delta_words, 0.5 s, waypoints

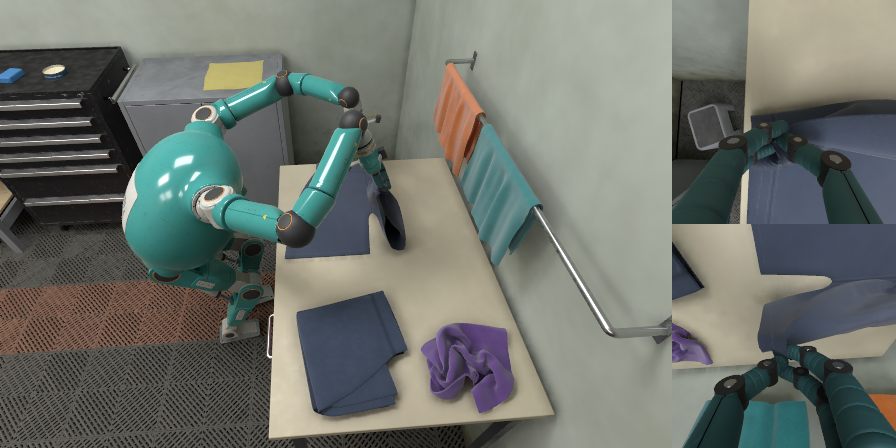R 139 747 829, 42 91 2, -5 0 100, 0, tips 0 -4 145, 12 7 148, -12 -1 146. L 122 884 1190, 34 94 1, 4 -1 -100, 0, tips 0 0 144, 12 -4 147, -12 -15 144. Base. Camera 1802, 0 74 67, 100 0 0

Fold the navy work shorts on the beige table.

R near 1t500522487i500478489m500485492 L right 0t500482488i500519490m500510496 B382548483
